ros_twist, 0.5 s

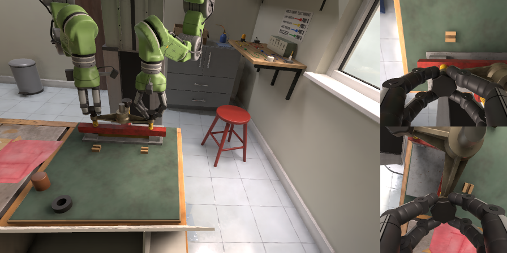R 274 -87 133, 0 0 -100, 96 29 0, 12, tips 19 -15 145, 18 14 145, -18 12 144, -18 -11 144. L 274 104 132, 0 0 -100, -1 -100 0, 8, tips 20 11 144, 18 -14 144, -18 -12 144, -18 14 145. Base. Camera 872 153 487, -82 13 -55, 7 99 12

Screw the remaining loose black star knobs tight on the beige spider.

right_twist: {linear: {x: 0.000, y: 0.000, z: 0.000}, angular: {x: 0.00, y: 0.00, z: -0.28}}
right_gripper: {position: 0.000}
right_thumb: {thumb_x: 0.002, thumb_y: -0.023, thumb_z: 0.010}
right_index: {index_x: -0.002, index_y: 0.033, index_z: 0.017}
right_middle: {middle_x: -0.002, middle_y: 0.026, middle_z: 0.013}
right_ring: {ring_x: -0.002, ring_y: -0.026, ring_z: 0.014}
left_twist: {linear: {x: 0.000, y: 0.000, z: 0.001}, angular: {x: 0.01, y: -0.01, z: -0.29}}
left_gripper: {position: 0.000}
left_thumb: {thumb_x: 0.003, thumb_y: 0.026, thumb_z: 0.011}
left_index: {index_x: 0.000, index_y: -0.032, index_z: 0.016}
left_middle: {middle_x: 0.000, middle_y: -0.032, middle_z: 0.016}
left_ring: {ring_x: 0.000, ring_y: 0.032, ring_z: 0.016}
cmd_vel: {linear: {x: 0.000, y: 0.000}, angular: {z: 0.000}}
